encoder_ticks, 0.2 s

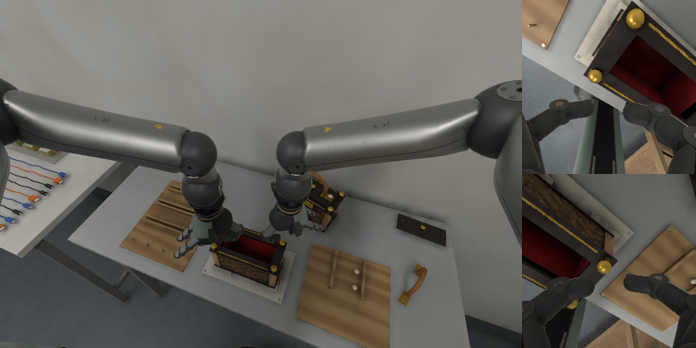R joints 96 14 -112 105 -68 0 -118, 447 -28 161, 0 0 -100, 48 -88 0, 26, tips 0 -23 129, 23 103 129, 0 21 130, -23 101 131. L joints 97 34 -113 123 -71 -6 -78, 408 145 174, 0 0 -100, 27 -96 0, 25, tips 0 22 129, 23 -98 133, 0 -21 131, -23 -103 129. Torso joints 864. Base. Camera 134 8 764, 66 6 -75, 9 -100 0
3139,2203,769,3248,1271,2046,708,26,0,-23,129,23,103,129,0,21,130,-23,101,131,3152,2440,766,3451,1239,1985,1163,25,0,22,129,23,-98,133,0,-21,131,-23,-103,129,864,0,0,2048

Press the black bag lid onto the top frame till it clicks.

3139,2203,769,3248,1271,2046,708,46,0,-36,140,23,103,129,0,35,142,-23,103,129,3152,2440,766,3451,1239,1985,1163,26,0,22,129,23,-102,129,0,-21,131,-23,-102,129,864,0,0,2048
